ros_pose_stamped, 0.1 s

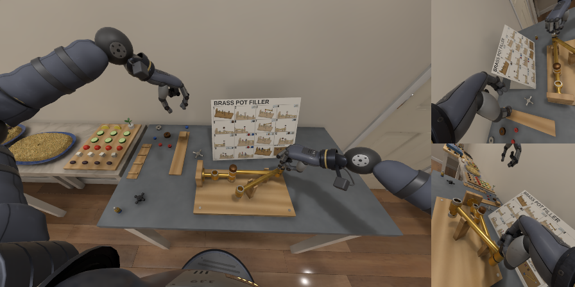R 471 -181 147, 9 33 -94, 48 81 33, 0, tips 21 44 80, 18 45 124, 6 43 74, -10 40 66, -22 39 60. L 540 220 323, 0 0 -100, -71 71 0, 34, tips 15 -22 124, 24 -71 125, 6 -71 126, -10 -41 65, -21 -39 59. Base. Camera 127 12 610, 67 11 -73, 16 -99 0
right_pose: {position: {x: 0.4706, y: -0.1807, z: 0.1475}, orientation: {x: 0.254, y: 0.951, z: 0.173, w: 0.000}}
right_gripper: {position: 0.0000}
right_thumb: {thumb_x: 0.0209, thumb_y: 0.0435, thumb_z: 0.0804}
right_index: {index_x: 0.0178, index_y: 0.0450, index_z: 0.1236}
right_middle: {middle_x: 0.0058, middle_y: 0.0431, middle_z: 0.0741}
right_ring: {ring_x: -0.0100, ring_y: 0.0399, ring_z: 0.0663}
right_little: {little_x: -0.0224, little_y: 0.0389, little_z: 0.0596}
left_pose: {position: {x: 0.5398, y: 0.2200, z: 0.3226}, orientation: {x: 0.382, y: -0.924, z: 0.003, w: 0.000}}
left_gripper: {position: 0.0337}
left_thumb: {thumb_x: 0.0146, thumb_y: -0.0223, thumb_z: 0.1242}
left_index: {index_x: 0.0236, index_y: -0.0709, index_z: 0.1253}
left_middle: {middle_x: 0.0065, middle_y: -0.0711, middle_z: 0.1256}
left_ring: {ring_x: -0.0103, ring_y: -0.0406, ring_z: 0.0654}
left_little: {little_x: -0.0210, little_y: -0.0392, little_z: 0.0594}
base: {forward: 0.0000, left: 0.0000, turn_left: 0.000}

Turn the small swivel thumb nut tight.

right_pose: {position: {x: 0.4867, y: -0.1791, z: 0.1473}, orientation: {x: 0.255, y: 0.951, z: 0.173, w: 0.000}}
right_thumb: {thumb_x: 0.0209, thumb_y: 0.0438, thumb_z: 0.0803}
right_index: {index_x: 0.0171, index_y: 0.0484, index_z: 0.1246}
right_middle: {middle_x: 0.0058, middle_y: 0.0431, middle_z: 0.0740}
right_ring: {ring_x: -0.0101, ring_y: 0.0399, ring_z: 0.0662}
right_little: {little_x: -0.0223, little_y: 0.0389, little_z: 0.0595}
left_pose: {position: {x: 0.5410, y: 0.2202, z: 0.3219}, orientation: {x: 0.382, y: -0.924, z: 0.003, w: 0.001}}
left_thumb: {thumb_x: 0.0147, thumb_y: -0.0223, thumb_z: 0.1242}
left_index: {index_x: 0.0236, index_y: -0.0711, index_z: 0.1252}
left_middle: {middle_x: 0.0064, middle_y: -0.0716, middle_z: 0.1256}
left_ring: {ring_x: -0.0104, ring_y: -0.0407, ring_z: 0.0652}
left_little: {little_x: -0.0208, little_y: -0.0391, little_z: 0.0593}
base: {forward: 0.0000, left: 0.0000, turn_left: 0.001}
